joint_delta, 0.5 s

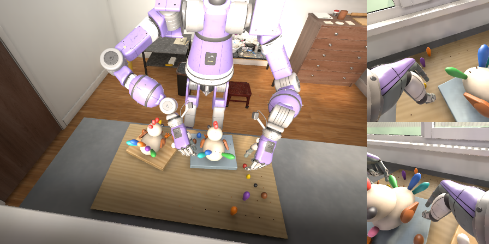R joints 75 45 -99 109 13 -36 106, 437 -30 63, -4 51 -86, 100 9 0, 4, tips 15 33 124, 15 61 125, 7 44 74, -10 41 66. L joints 28 35 -18 105 41 -69 32, 467 187 73, -12 -34 -93, -99 -1 13, 24, tips 15 -19 124, 15 -74 125, 7 -44 74, -10 -41 66. Torso joints 498. Base. Camera 911 -11 728, -69 -10 -72, -14 99 0

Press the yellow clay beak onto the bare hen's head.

R500500500499500501500499t499499500i500500500m500500500r500500500 L551520431473462536361499t500500500i500500500m500500500r500500500 B500500500
